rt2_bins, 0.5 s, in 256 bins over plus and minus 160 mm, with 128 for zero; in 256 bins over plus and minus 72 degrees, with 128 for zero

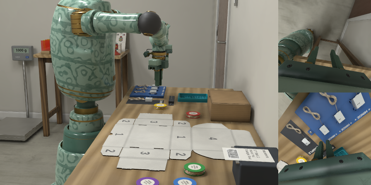R 384 -72 890, 0 0 -100, 46 89 0, 10. L 375 294 917, -1 -1 -100, 100 -1 -1, 40. Base. Camera 517 -1731 1252, -13 96 -24, 99 13 0

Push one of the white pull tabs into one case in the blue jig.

0 160 106 128 128 128 62 232 128 128 128 128 128 128 162 128 128 128
